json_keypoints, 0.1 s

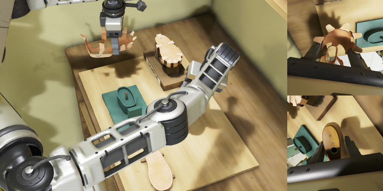R 615 -102 107, -3 41 -91, 64 -69 -33, 52. L 553 187 147, 1 -1 -100, -67 -74 0, 69. Base. Camera -57 -660 1004, 44 52 -73, 76 -65 0
{"right": {"points": [618.9, -151.4, 216.4, 591.9, -77.4, 119.0, 638.2, -126.8, 95.1]}, "left": {"points": [551.5, 187.9, 266.9, 522.7, 154.5, 146.8, 582.3, 220.0, 147.0]}, "base": [0.0, 0.0, 0.000]}

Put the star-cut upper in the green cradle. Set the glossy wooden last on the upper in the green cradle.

{"right": {"points": [601.8, -175.1, 238.0, 567.6, -85.7, 159.3, 599.1, -126.0, 124.2]}, "left": {"points": [534.0, 150.5, 288.9, 497.4, 129.0, 168.8, 570.8, 171.8, 168.9]}}
